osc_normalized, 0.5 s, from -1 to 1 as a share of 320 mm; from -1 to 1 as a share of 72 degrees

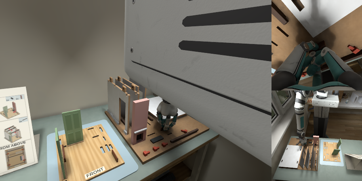R 510 -179 34, -1 1 -100, -100 -7 1, 4, tips 0 -6 144, -20 7 92, 6 10 147, -6 10 147, 14 4 119. Base. Camera 58 258 469, 82 -45 -36, -46 -89 5

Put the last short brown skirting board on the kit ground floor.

[0.001, 0.001, 0.243, 0.000, 0.000, 0.014, 1.00, 0.000, -0.006, 0.004, 0.000, 0.000, 0.000, 0.001, -0.003, -0.003, -0.001, -0.003, -0.003, 0.000, 0.000, 0.000, 0.000, 0.000, 0.000]
